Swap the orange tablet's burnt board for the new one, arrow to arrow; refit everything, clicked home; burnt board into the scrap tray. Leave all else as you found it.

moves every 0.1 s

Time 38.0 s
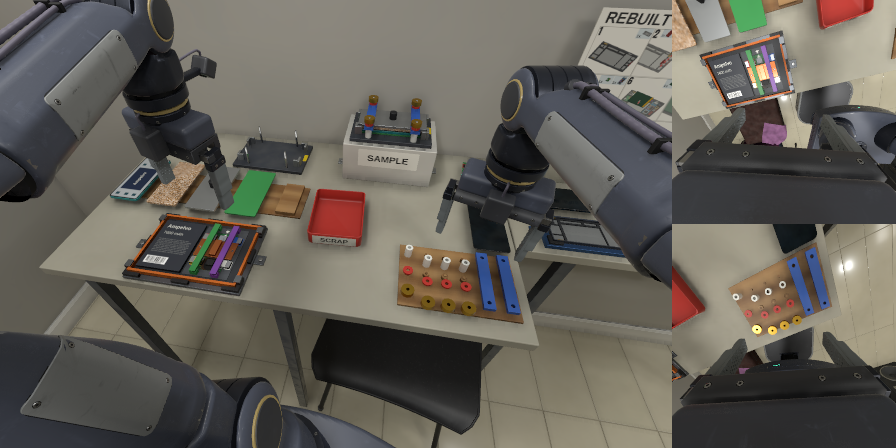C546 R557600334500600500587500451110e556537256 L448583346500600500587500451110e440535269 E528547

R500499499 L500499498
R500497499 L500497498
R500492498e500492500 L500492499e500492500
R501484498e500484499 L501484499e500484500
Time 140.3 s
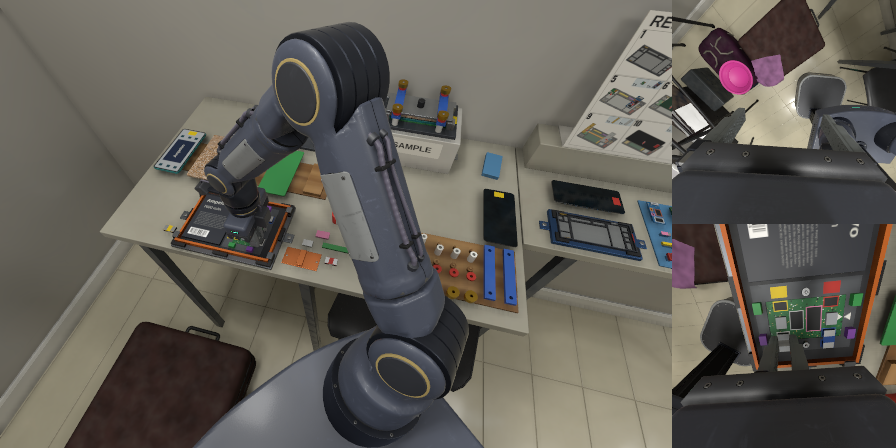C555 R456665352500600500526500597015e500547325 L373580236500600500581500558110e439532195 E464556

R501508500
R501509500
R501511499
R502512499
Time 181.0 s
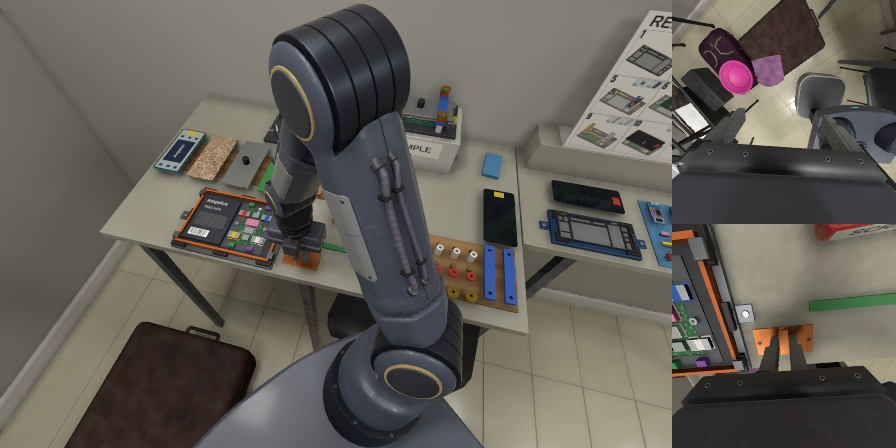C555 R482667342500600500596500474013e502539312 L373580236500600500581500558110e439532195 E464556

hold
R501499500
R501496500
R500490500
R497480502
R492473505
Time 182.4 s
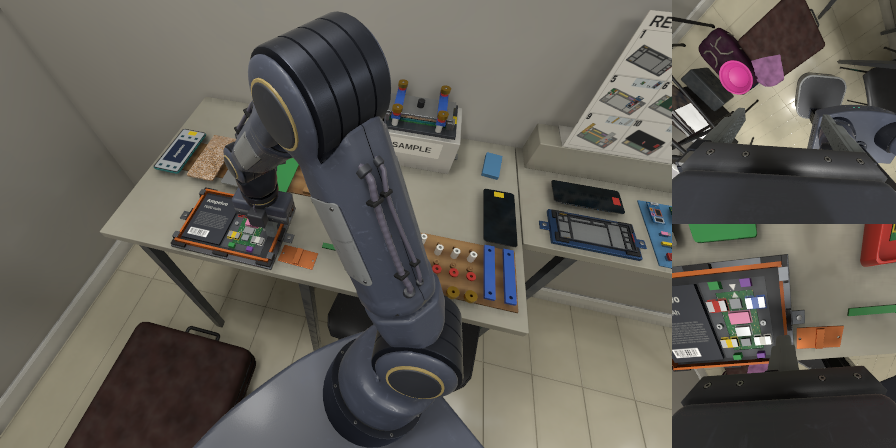C555 R466657352500600500597500474000e498540311 L373580236500600500581500558110e439532195 E464556

hold
R512500493500501500520
R524500485500502500500
R533503479500502500500
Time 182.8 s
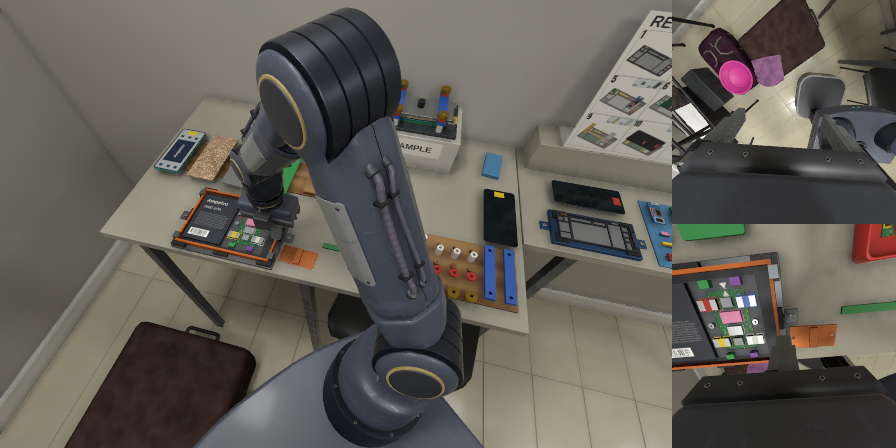C555 R468657350500600500596500473000e501538309 L373580236500600500581500558110e439532195 E464556

R534508478500502500500
R524514484500502500500
R513516492
R505511497
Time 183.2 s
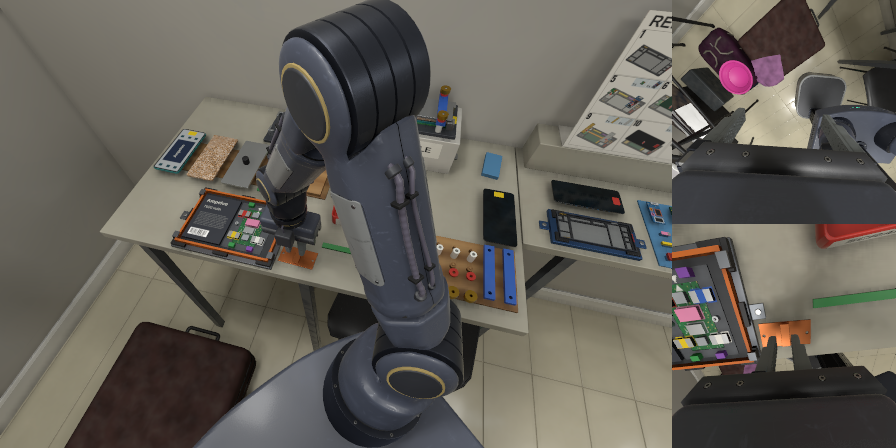C555 R479661343500600500596500471020e504537309 L373580236500600500581500558110e439532195 E464556

R502504499
hold
hold
R501505499
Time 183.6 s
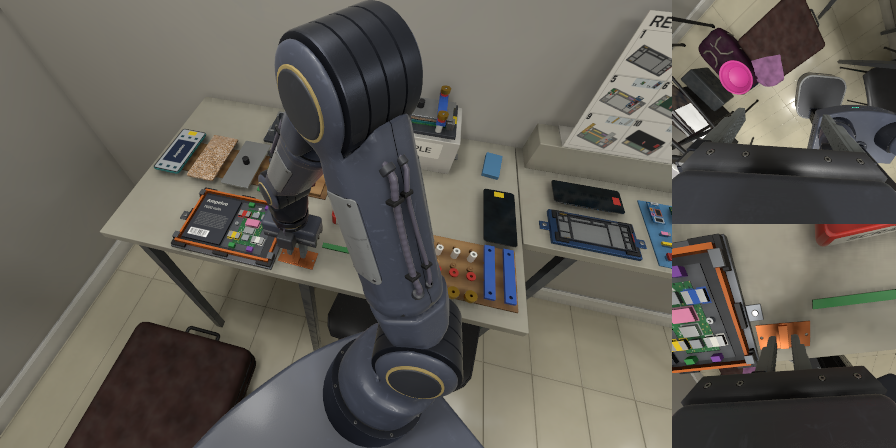C555 R480663343500600500596500471020e503537310 L373580236500600500581500558110e439532195 E464556

R500510499
R500511499
R500507500
R501503500
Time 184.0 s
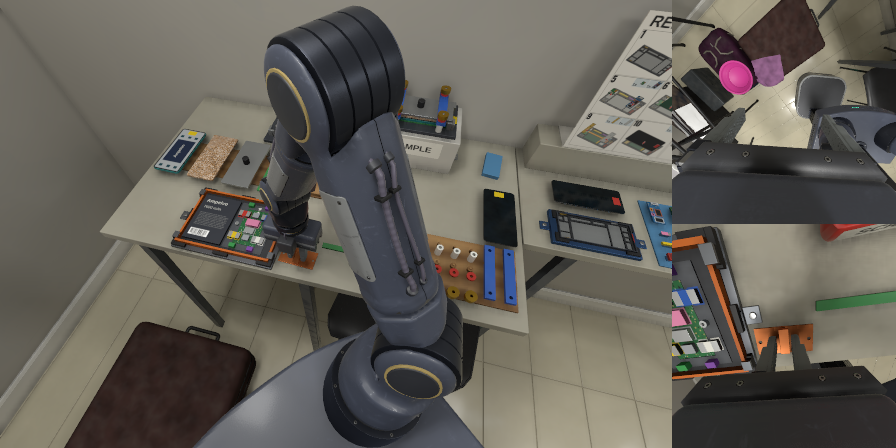C555 R480667343500600500596500471020e501539312 L373580236500600500581500558110e439532195 E464556

R501501500
hold
hold
R501499499500500500480
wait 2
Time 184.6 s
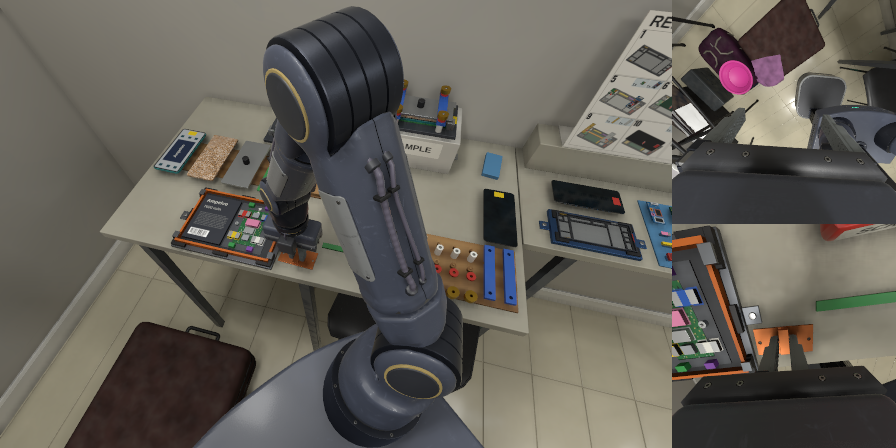C555 R480667343500600500596500471014e500539312 L373580236500600500581500558110e439532195 E464556

R501500500
R501499500
R501496500
R501491500
R498481501
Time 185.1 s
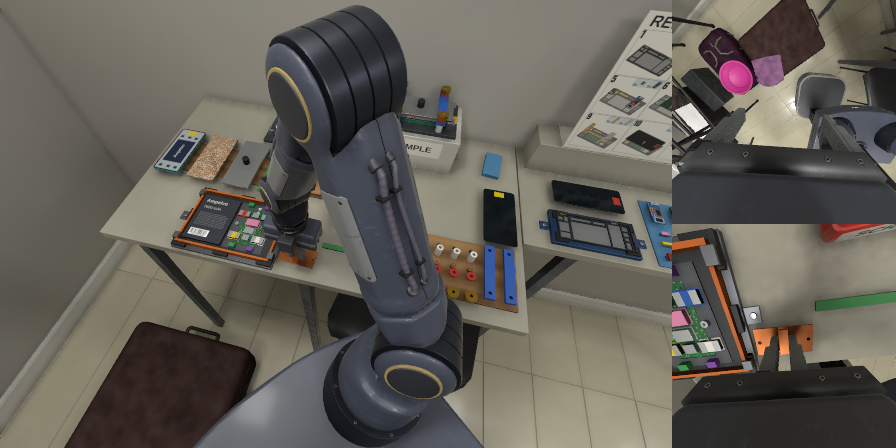C555 R480666343500600500596500471013e501539311 L373580236500600500581500558110e439532195 E464556

R493474504
R480476512500499500500
R469485521500498500500
R460493526500498500500
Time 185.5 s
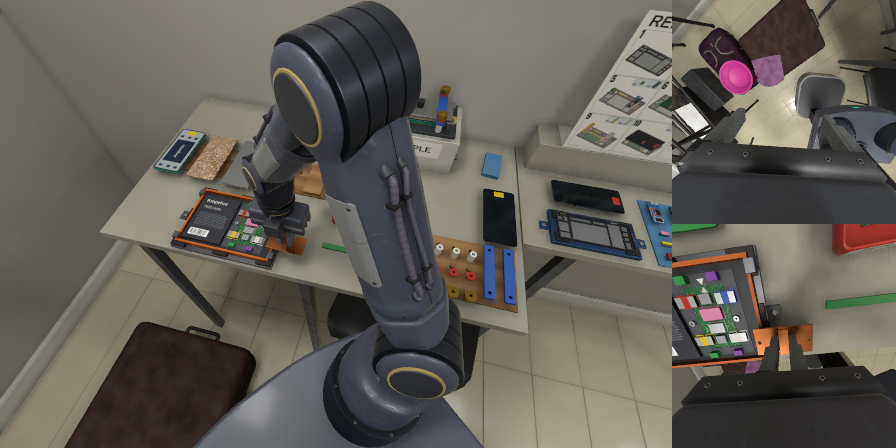C555 R472657348500600500596500472013e501538309 L373580236500600500581500558110e439532195 E464556

R459498526
R459500526501499500500
R462502524501498500500
R472506518
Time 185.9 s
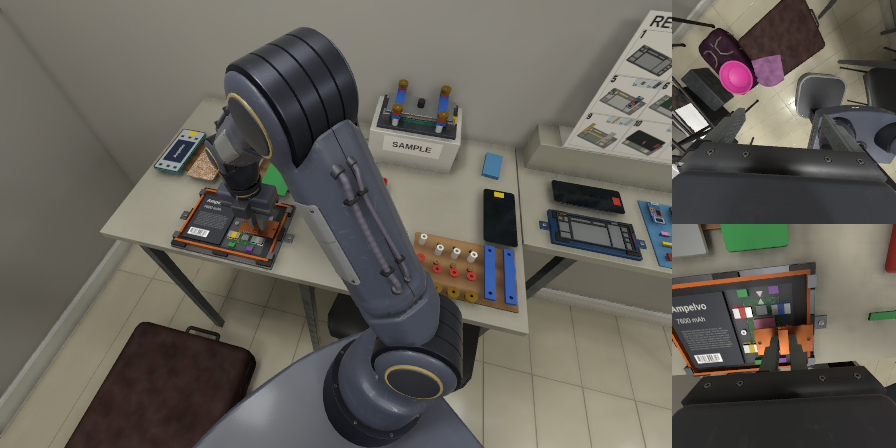C555 R455657359501600500597499474013e490545314 L373580236500600500581500558110e439532195 E464556

R483509510
R494506504500500501500
R499502501
hold
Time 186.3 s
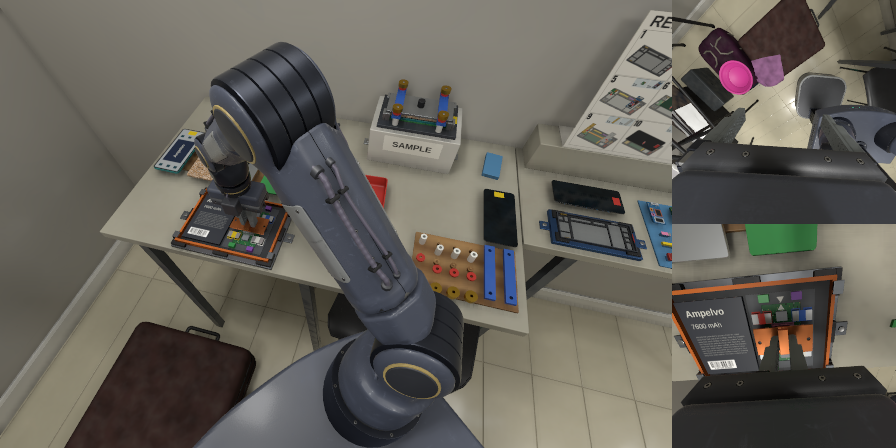C555 R451660362500600500597500474013e487548316 L373580236500600500581500558110e439532195 E464556

hold
R501502500
R501505500
R501506500
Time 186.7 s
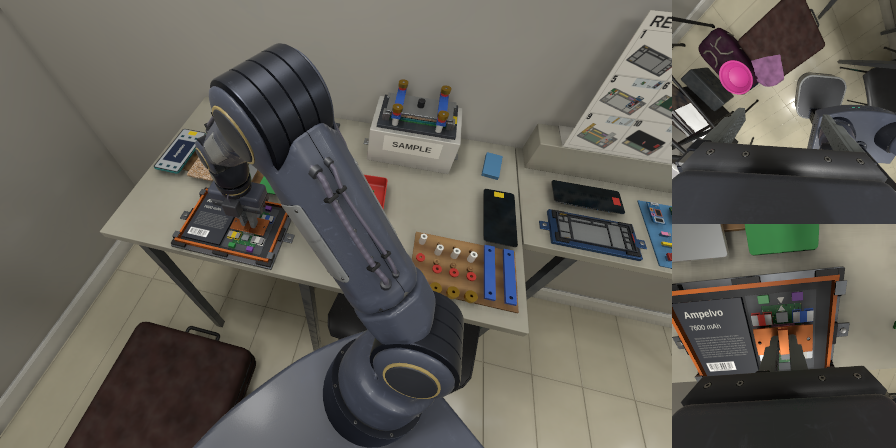C555 R451662362500600500597500474013e486549317 L373580236500600500581500558110e439532195 E464556

R501504500
R501502500
R501501500
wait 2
R501501500500500500510
R501501499500500500507
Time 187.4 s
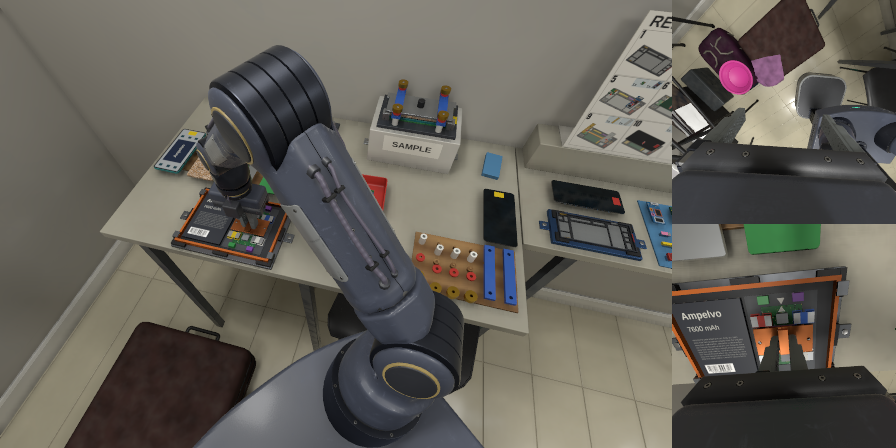C555 R451662362500600500597500474013e486550317 L373580236500600500581500558110e439532195 E464556

hold
hold
R501499500
R501495500
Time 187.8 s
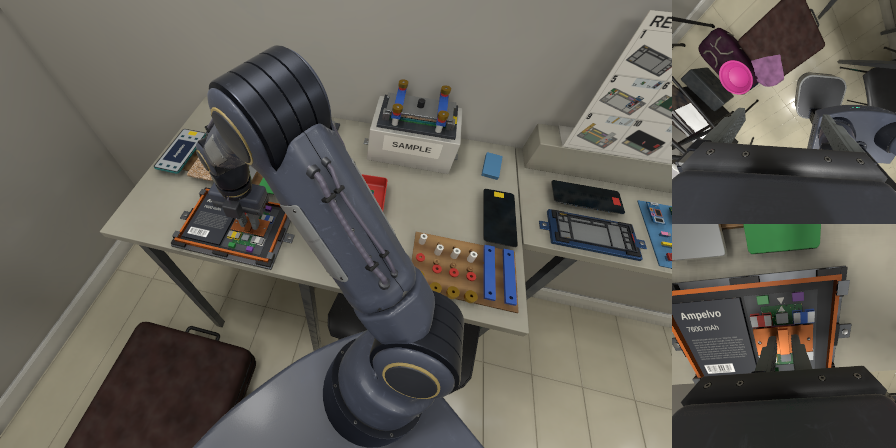C555 R451663362500600500597500474020e486550317 L373580236500600500581500558110e439532195 E464556

R502491500
R502488499
R508489498
R520489497
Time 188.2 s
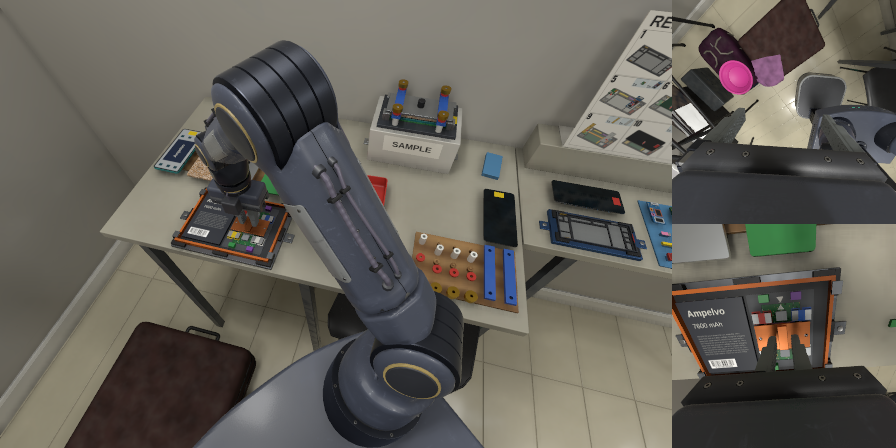C555 R452659362500600500597500474020e488548316 L373580236500600500581500558110e439532195 E464556

R535492495
R546496493
R552499491
R554499491
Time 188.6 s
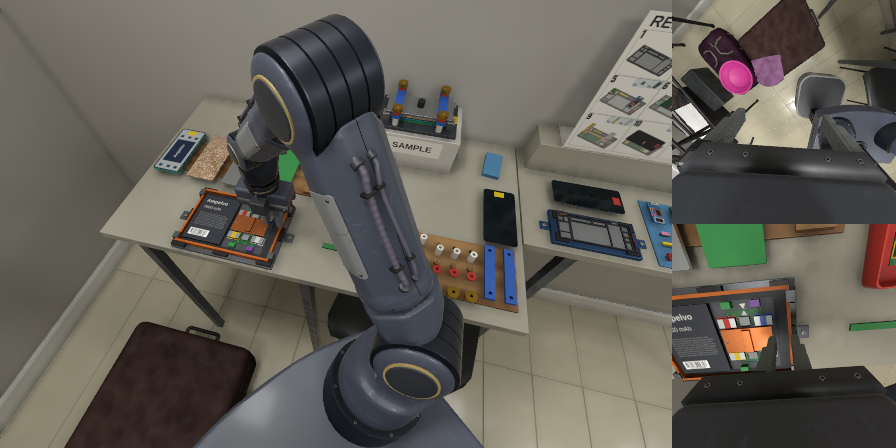C555 R469657359500600500597500474020e499541314 L373580236500600500581500558110e439532195 E464556

R552499491
R553500491
R555500491
R554499491
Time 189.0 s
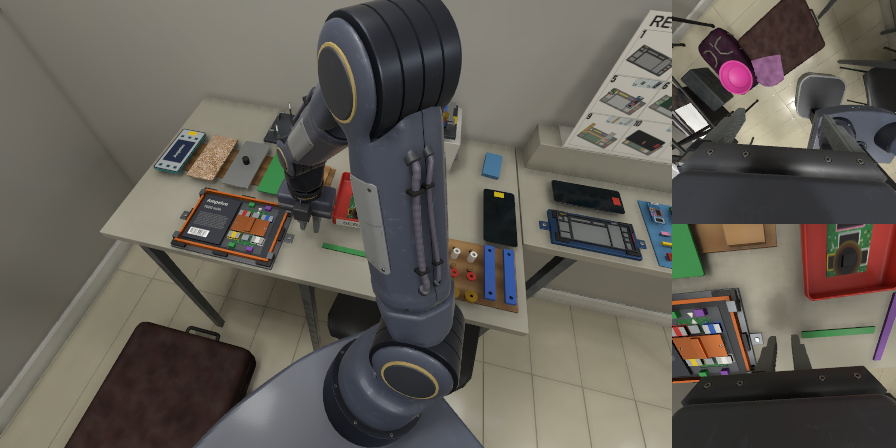C555 R490657355500600500597500474020e513536313 L373580236500600500581500558110e439532195 E464556

R553499491
R552500491
R553500491
R555500491
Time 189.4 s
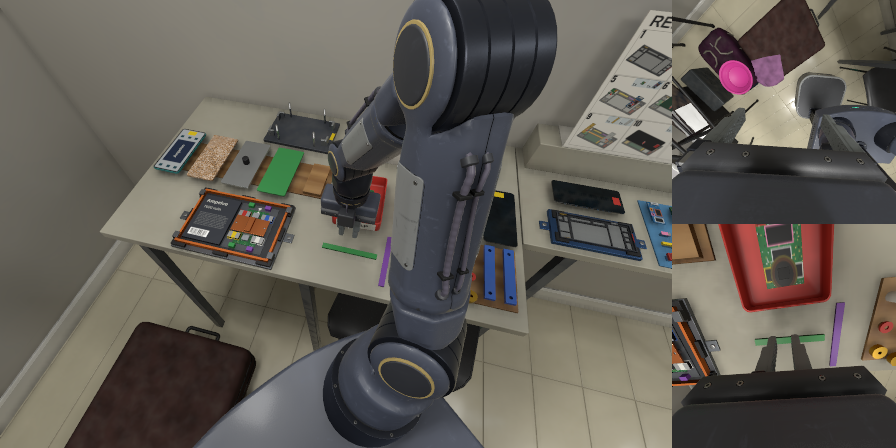C555 R511657351500600500597500474020e527533310 L373580236500600500581500558110e439532195 E464556

R551503492
R549510492
R537516494
R521520496
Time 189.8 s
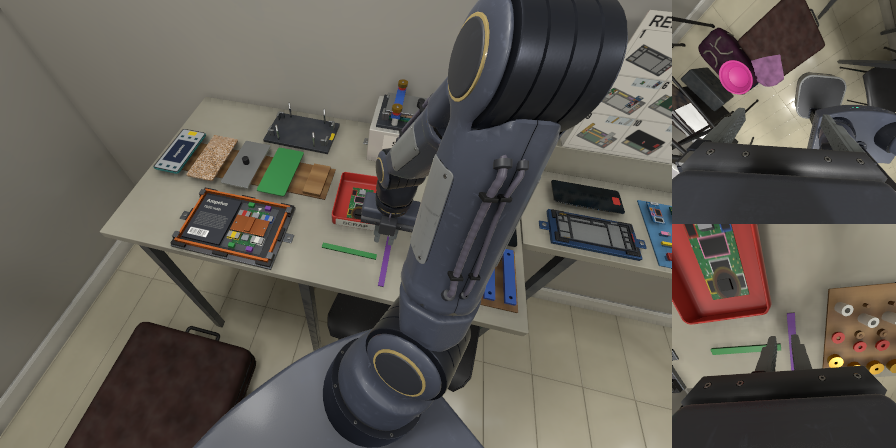C555 R529660348500600500597500474020e536534310 L373580236500600500581500558110e439532195 E464556

R508517498
R502509500
R500502500
hold
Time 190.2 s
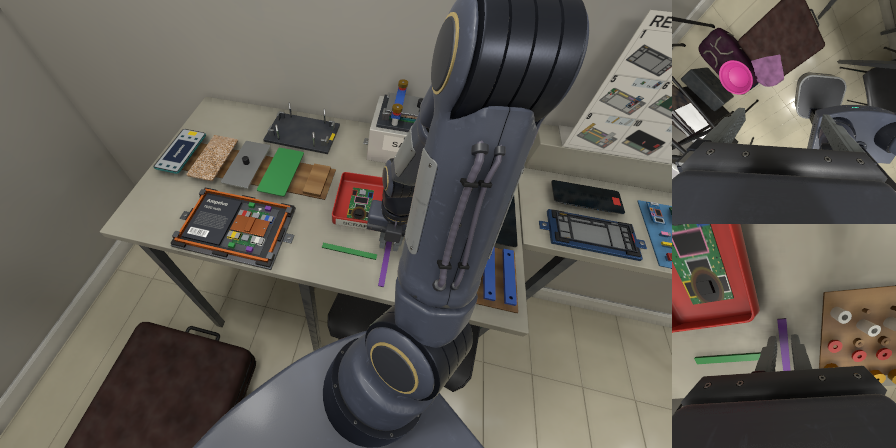C555 R532665347500600500597500474020e534536315 L373580236500600500581500558110e439532195 E464556

hold
hold
R501503500
R501506500
R501506500
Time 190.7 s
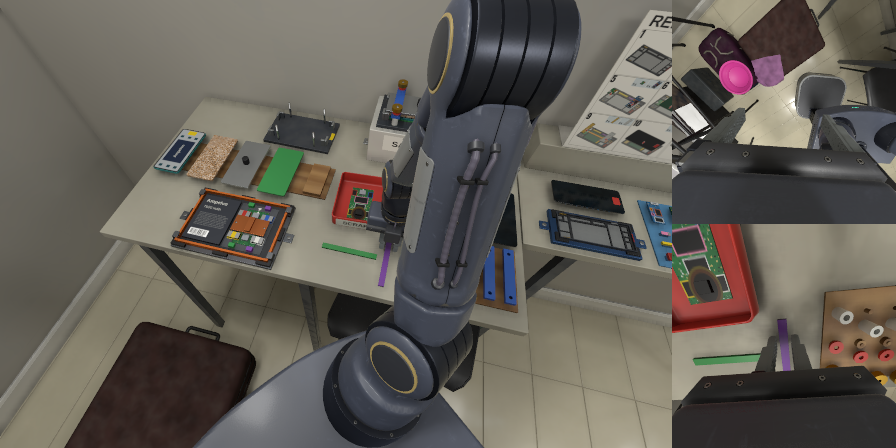C555 R532666348500600500597500475020e533536316 L373580236500600500581500558110e439532195 E464556

R500505500
hold
hold
R501500500
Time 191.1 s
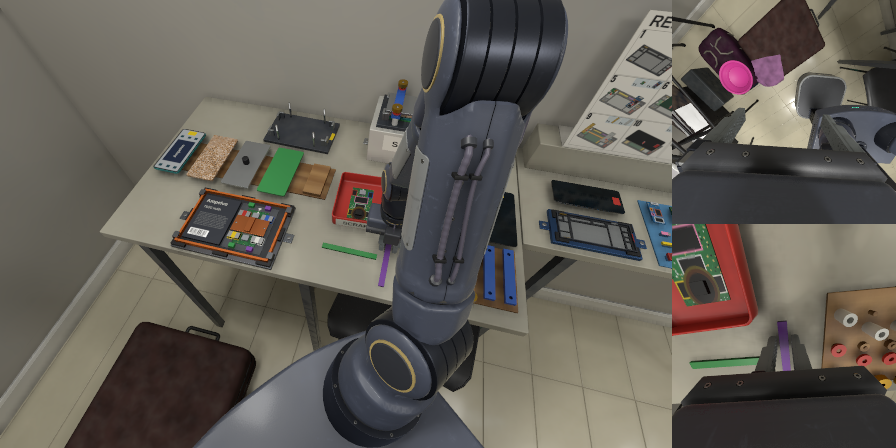C555 R532668348500600500597500474020e532537318 L373580236500600500581500558110e439532195 E464556

R501500500501500500480
hold
hold
hold
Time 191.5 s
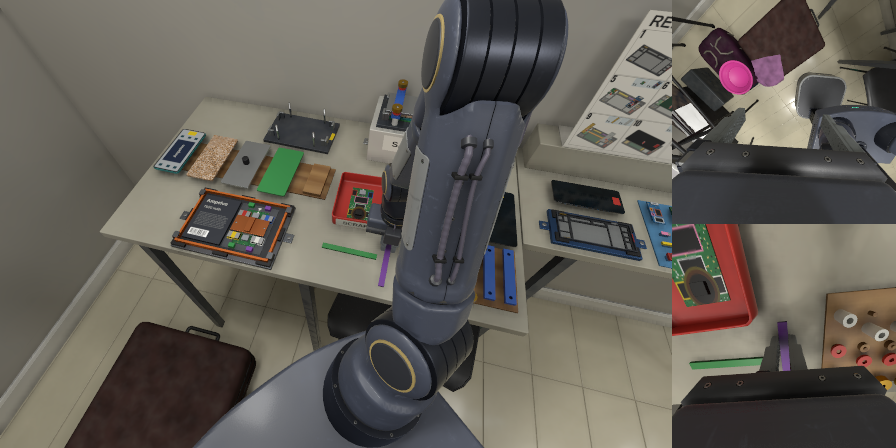C555 R532668348500600501597500474012e532537318 L373580236500600500581500558110e439532195 E464556

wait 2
R500498499
R500494499
R498485500
R494473501
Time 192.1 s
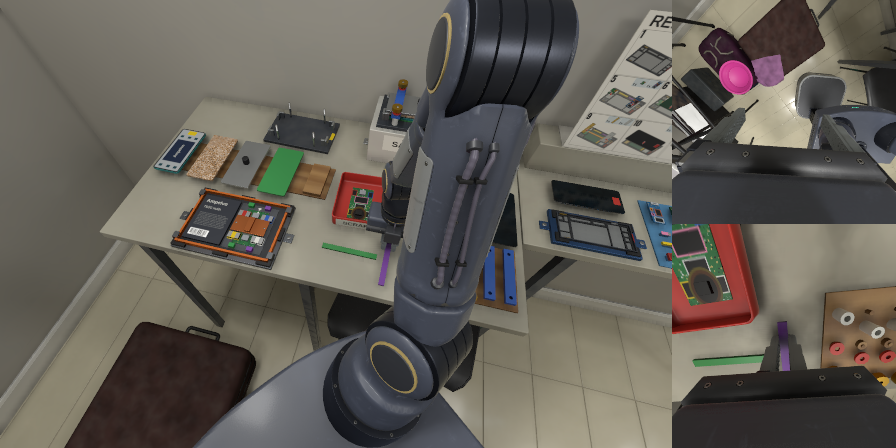C555 R532665348500600501597500474012e533536315 L373580236500600500581500558110e439532195 E464556

R481471504
R464480509
R451491513499500500500
R445497514
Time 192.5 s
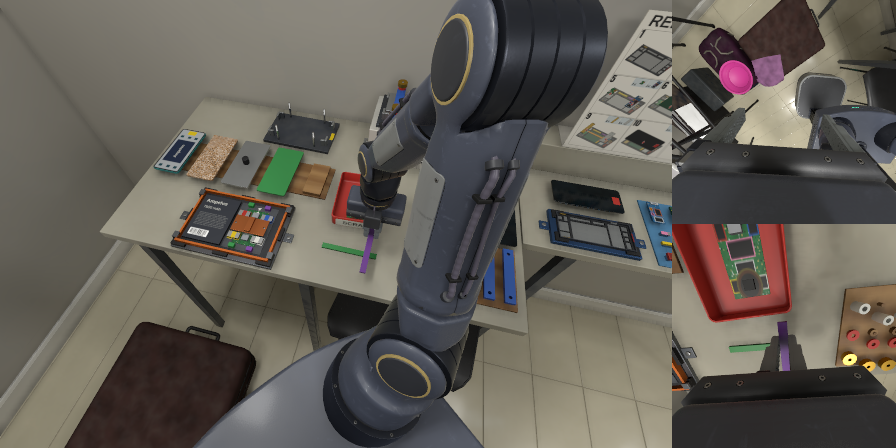C555 R519657352501600500597500474012e531533310 L373580236500600500581500558110e439532195 E464556

R445499514
R444500514
R444500514
R444499515e460510507
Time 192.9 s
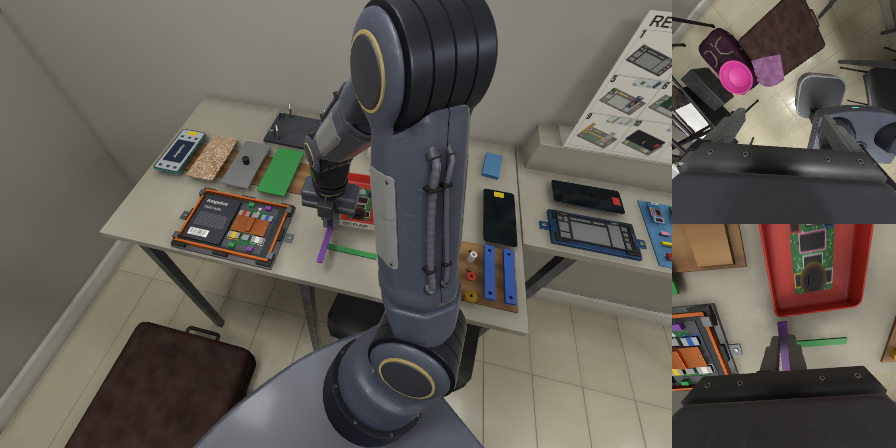C555 R496657358501600500597499474012e515536314 L373580236500600500581500558110e439532195 E464556

R446499514
R446499514
R446500514
R446500514
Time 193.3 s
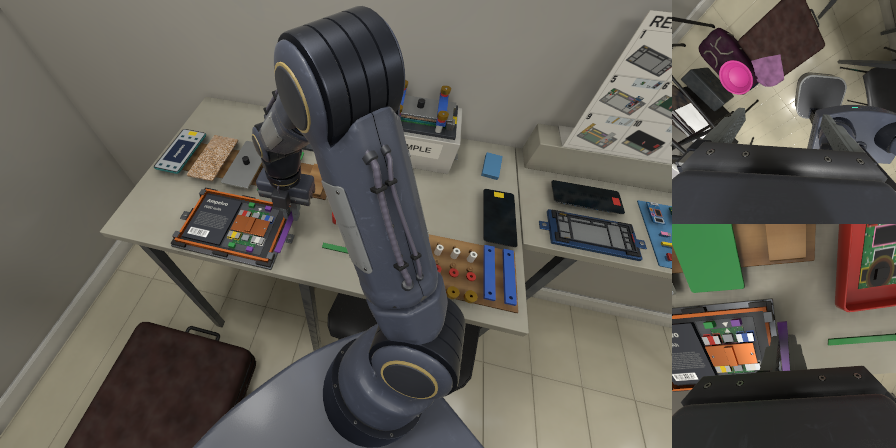C555 R473657364501600500597499474012e500542317 L373580236500600500581500558110e439532195 E464556

R454503512
R468508509
R483510505
R494505502
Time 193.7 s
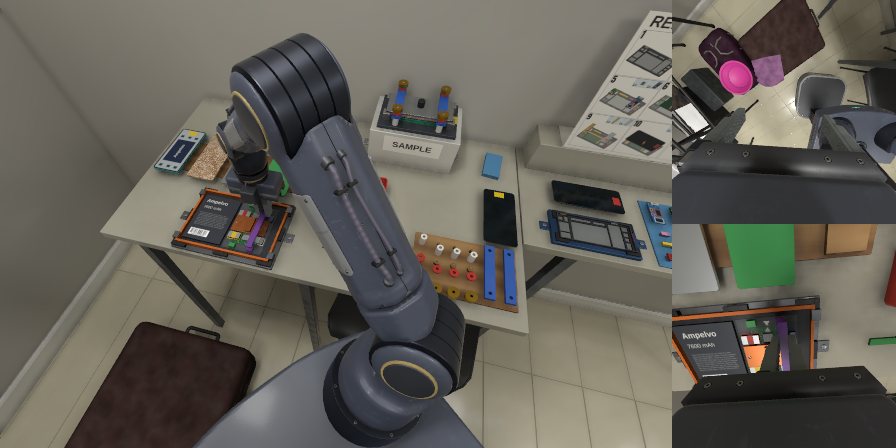C555 R459660368501600500597499474012e490548320 L373580236500600500581500558110e439532195 E464556

hold
hold
hold
hold
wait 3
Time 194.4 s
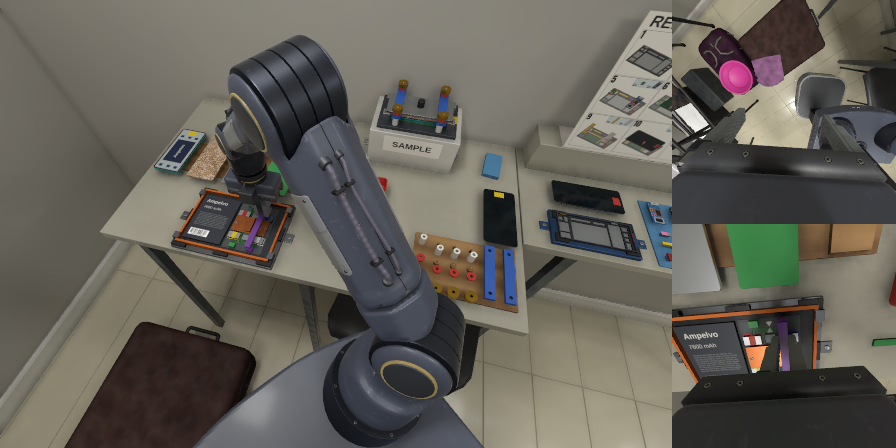C555 R458660369500600500597500474012e490549320 L373580236500600500581500558110e439532195 E464556

R502502500
R502504500
R502505500
R502503500
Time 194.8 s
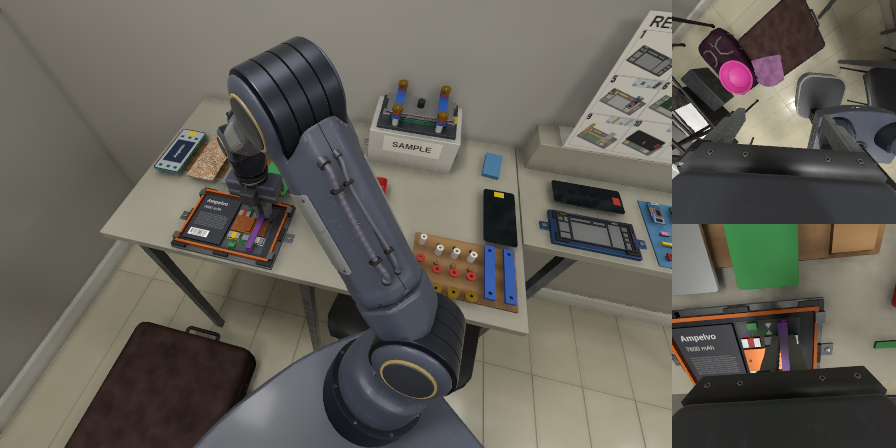C555 R458662369500600500597500474012e490549320 L373580236500600500581500558110e439532195 E464556

hold
R502500500500500500510
R501500500500500500508
hold
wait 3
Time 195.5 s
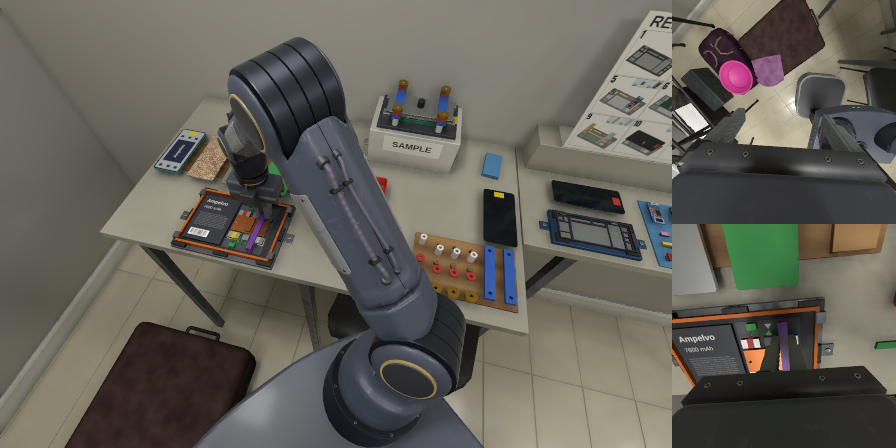C555 R458662369500600500597500474012e489550321 L373580236500600500581500558110e439532195 E464556

hold
hold
hold
R501496499
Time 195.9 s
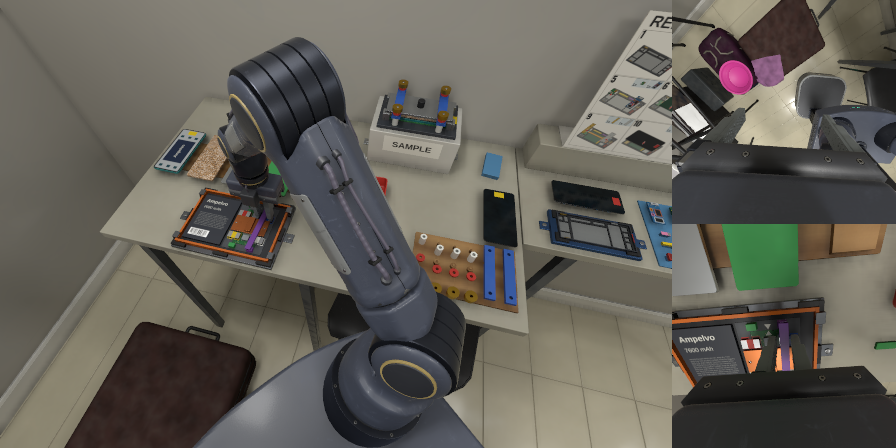C555 R459662369500600500597500474020e489550321 L373580236500600500581500558110e439532195 E464556

R501493498
R500493493
R498496486500500500480
R495498480
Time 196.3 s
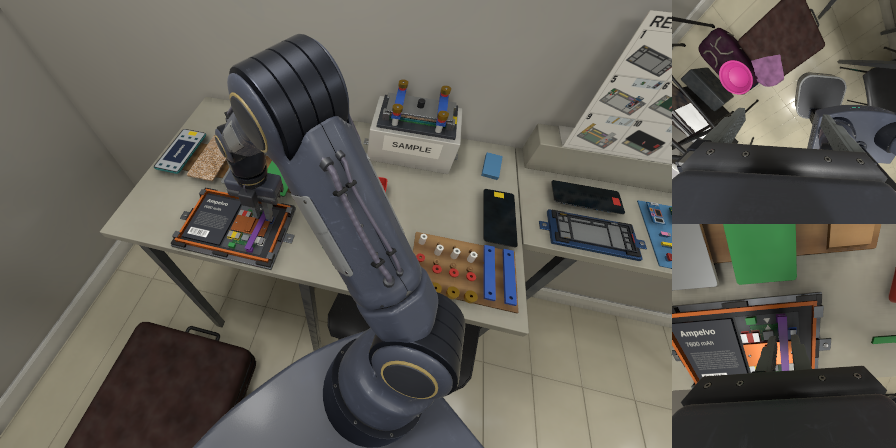C555 R458660366500600500597500474020e490548319 L373580236500600500581500558110e439532195 E464556

R495499478
R497500485
R500501493
hold
